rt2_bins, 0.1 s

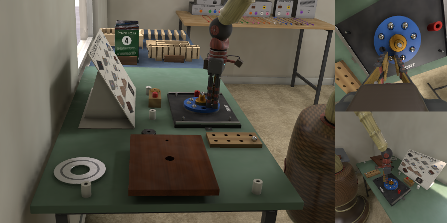R 483 -188 53, 1 -1 -100, -1 -100 1, 19. Base. Camera 302 1187 577, 23 -89 -38, -96 -27 4

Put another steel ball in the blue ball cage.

0 128 128 128 128 128 128 194 128 128 128
